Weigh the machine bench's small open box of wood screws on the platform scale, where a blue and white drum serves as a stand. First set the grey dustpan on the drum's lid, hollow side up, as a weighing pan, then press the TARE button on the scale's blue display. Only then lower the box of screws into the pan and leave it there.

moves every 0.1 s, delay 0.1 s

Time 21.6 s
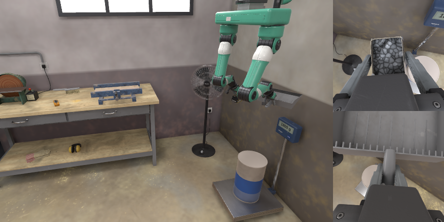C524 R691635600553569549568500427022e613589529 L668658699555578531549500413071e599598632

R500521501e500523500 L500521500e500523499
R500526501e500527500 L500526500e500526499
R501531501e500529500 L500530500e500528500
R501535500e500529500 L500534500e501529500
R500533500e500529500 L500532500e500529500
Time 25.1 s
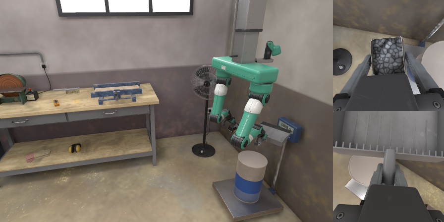C524 R691713600553569549568500427022e614668529 L668737699554578531549500413071e599677632

hold
hold
R500500501
hold
hold
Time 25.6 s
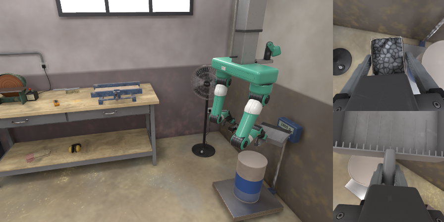C524 R691714600553569549568500427022e613668529 L668738699554578531549500413071e599677632

R499511504500499500500
R498524508499497501500
R496542512497495503500
R494554515496493504500
R491562517495492505500
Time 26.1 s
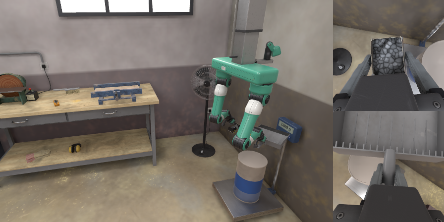C524 R691722602550571549571500429022e616670529 L668738699554578531549500413071e599677632

R489566516495492505500
R486568515494491505500
R483568513494491505500
R480568511493491506500
R478567509493491506500
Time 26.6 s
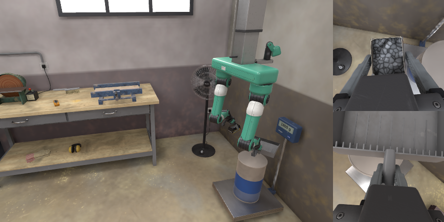C524 R686749608538579548579500438022e626675534 L668738699554578531549500413071e599677632

R478565506493491505500
R479561504494491504500
R485549502
R491536500
R497523500499499501500
